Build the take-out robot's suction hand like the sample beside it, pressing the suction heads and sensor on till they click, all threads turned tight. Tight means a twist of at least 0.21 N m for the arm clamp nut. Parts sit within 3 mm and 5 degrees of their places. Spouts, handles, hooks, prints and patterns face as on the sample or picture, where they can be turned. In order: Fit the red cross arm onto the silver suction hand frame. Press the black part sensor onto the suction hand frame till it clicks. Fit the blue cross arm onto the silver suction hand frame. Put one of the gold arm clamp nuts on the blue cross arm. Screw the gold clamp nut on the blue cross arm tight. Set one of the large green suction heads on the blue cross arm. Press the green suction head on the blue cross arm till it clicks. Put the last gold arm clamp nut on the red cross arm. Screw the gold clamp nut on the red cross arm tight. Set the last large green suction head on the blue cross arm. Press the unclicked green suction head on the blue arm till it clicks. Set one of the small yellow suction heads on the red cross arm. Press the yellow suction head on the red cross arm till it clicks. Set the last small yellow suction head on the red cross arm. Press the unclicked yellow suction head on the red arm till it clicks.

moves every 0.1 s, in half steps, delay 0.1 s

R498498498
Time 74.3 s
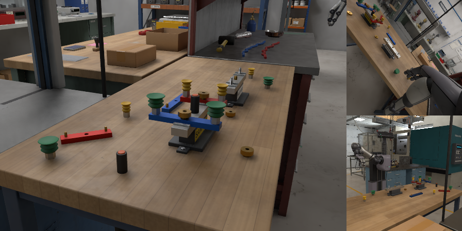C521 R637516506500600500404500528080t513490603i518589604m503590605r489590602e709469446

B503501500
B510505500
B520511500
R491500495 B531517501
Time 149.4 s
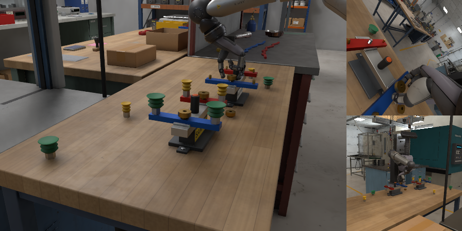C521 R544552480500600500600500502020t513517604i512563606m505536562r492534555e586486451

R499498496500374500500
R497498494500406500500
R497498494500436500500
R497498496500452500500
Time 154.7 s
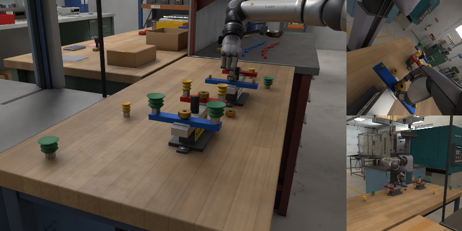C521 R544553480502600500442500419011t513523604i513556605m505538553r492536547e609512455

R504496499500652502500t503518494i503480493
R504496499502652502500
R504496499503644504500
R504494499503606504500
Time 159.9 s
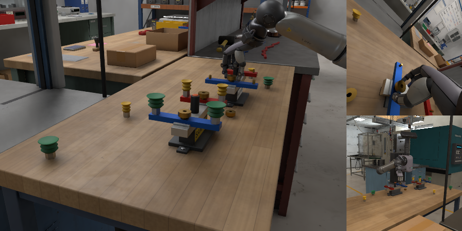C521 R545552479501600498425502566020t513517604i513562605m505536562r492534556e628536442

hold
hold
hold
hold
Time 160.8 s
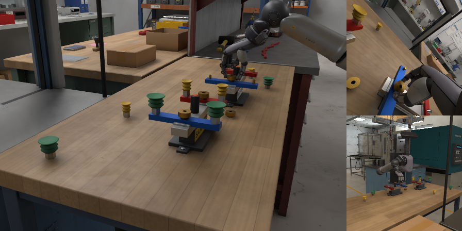C521 R545552479500600500416500555015t513520604i513559605m505536562r492534556e628537441

R499500496500560498500t500503500
R497500496500598498500i500501500
R497500496500626498500t500503500e465462534
R498498498502640500500t500501500i500496499
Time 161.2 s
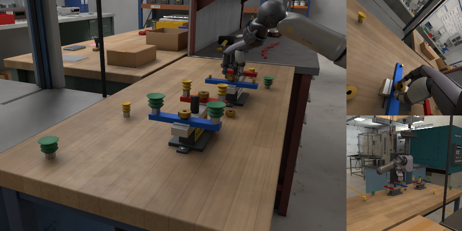C521 R545553479501600498446502584013t513523604i513560605m505536562r492534556e626534444

R496496499502646502500t501508498i501487497m500500498r500500498
R498496500504648501500t501515495i502480494m500500497
R500496500504648499500t502517494i503479494r500500497
R502494500504648497500m500500497
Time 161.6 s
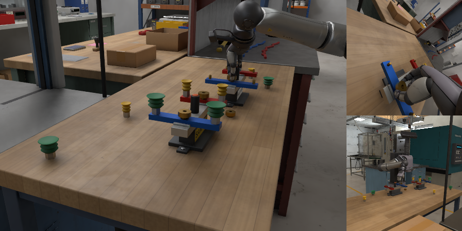C521 R544553479500600498523502597009t512525603i513558605m506536560r492534554e614519453

R502494500504650497500m500500497r500500498
R502494500504650497500r500500498
R500496498504650497500m500500497r500500498e387384489
R499496496502648498500e391400478
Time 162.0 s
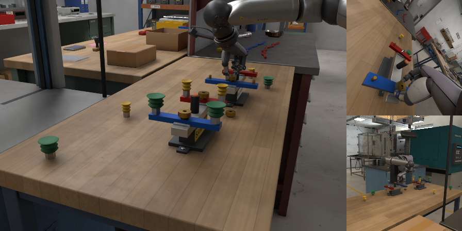C521 R544553480501600498591500542010t513524604i514557605m506536556r492534551e597497455

R500494498502650500500t502518494i501483494m500500497r500500498e405428476
R500494498504650499500
R498494498502648500500
R497494496502648500500m500501499r500501498
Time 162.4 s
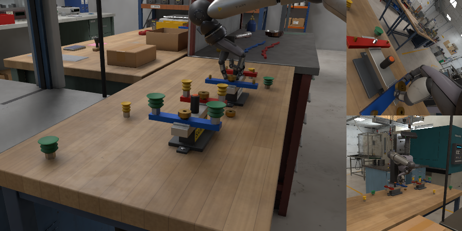C521 R545553480500600499596499471010t513524604i513557605m506536554r492534549e584489452

R497494496500646500500
R499494496500646500500
R499494496500646500500
R500494498500648500500t502516495r499501499
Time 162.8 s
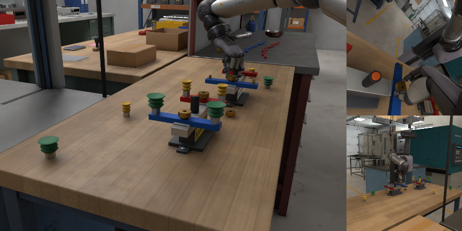C521 R545553480500600500546500411010t513525604i512557605m506537553r492535548e586493453

R500494498500646500500
R499496496498644500500
R497498494498640502500e633648497
R493498493498640502500e617672482
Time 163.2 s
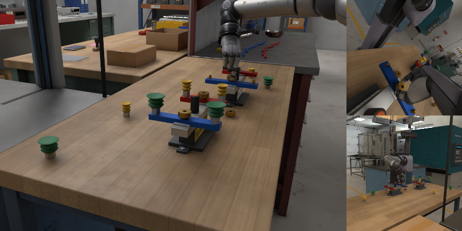C521 R545553480502600500469501405010t513525604i512558605m506537553r491536547e604504455

R495496495498644502500e603662464
R498496498500648502500
R500494500502650502500
R500494500502648502500
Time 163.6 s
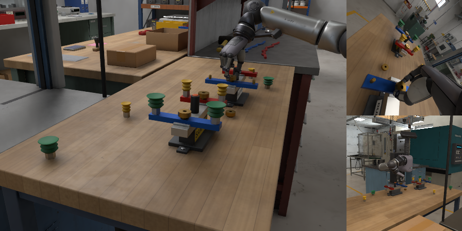C521 R545553479502600499407502463011t514523604i512556605m506537553r491536547e620527449

R500494500503614504500t500518494
R500494502501570504500
hold
hold
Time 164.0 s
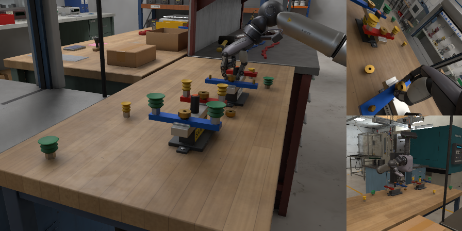C521 R545553479500600499400500502010t513524604i513557605m506537553r491536547e626534444

hold
hold
R500498498
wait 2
R500498500
R500498498500500500500
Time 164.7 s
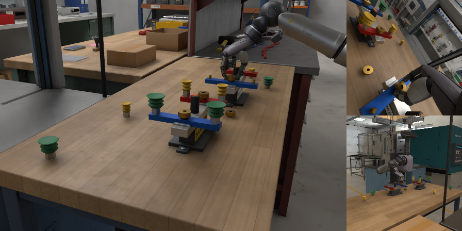C521 R545553479500600499400500504010t513524604i512557605m506537553r491536547e627534444

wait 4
R500496500500496500500t500510498i501490498
R500496502500492500500t500501500i500499500
R500494502500486500500t500499500i500501500
R500496502502474500500t500497500i500502500
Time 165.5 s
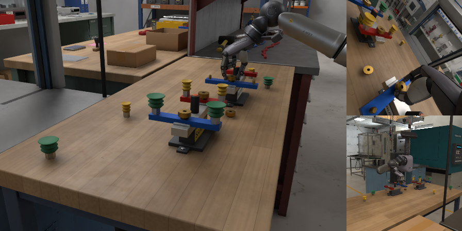C521 R545552479500600499400500500013t513523604i512559605m506537553r491536547e626534444

R500498500502440500500t499496500i500503500
R498500498500402500500
R498498498500372500500t500498500
R496498499500360502500
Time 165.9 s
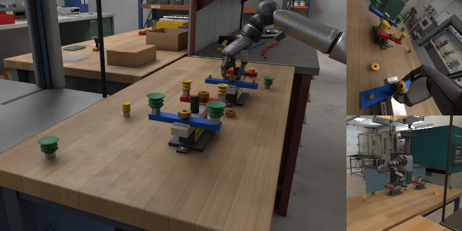C521 R545553479501600499413501450017t513519604i512562605m506537553r491536547e621528449

R498494500498354502500t500498500i500499500m500499503r500499503
R498494502498354502500i501500500m500499506r501498505
R500492502500354502500t500498500m500499506r501498506
R498492502501354504500t500498500i500501500m500500505r500499505
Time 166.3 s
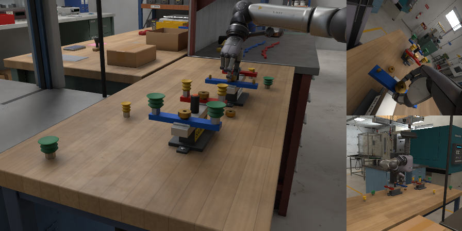C521 R545553480502600500466500406018t513518604i513561605m506536558r492534551e605506455

R496494499499354504500m500500504r500500504
R493496495498352502500
R493498495498352500500r500500501
R493498495498352500500e436458483
